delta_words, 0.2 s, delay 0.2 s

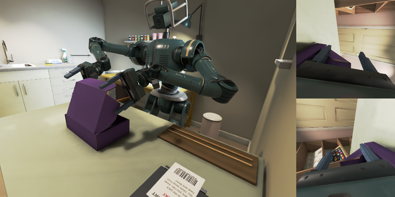R -332 157 603, -48 39 -79, 0 90 44, 87. L -115 155 431, -66 38 -65, -42 -90 -9, 87. Base. Camera 342, 1 32 95, 100 -4 0

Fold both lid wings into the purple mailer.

R right 34 down 9 near 10 tipaway 5 ccw 2 tipleft 4 close 9 L left 18 down 10 away 31 tipnear 2 cw 2 tipright 5 close 9 B500500500
